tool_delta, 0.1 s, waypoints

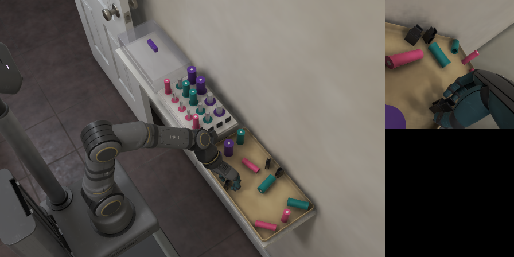R 58 1313 653, 0 100 0, 84 0 -55, 28, tips 13 19 105, 18 60 106, 3 60 106. Base. Camera 1347, -4 83 55, 100 4 0

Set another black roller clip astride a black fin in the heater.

R501500501500500498495t500504500i500496500m501496500 B501500500
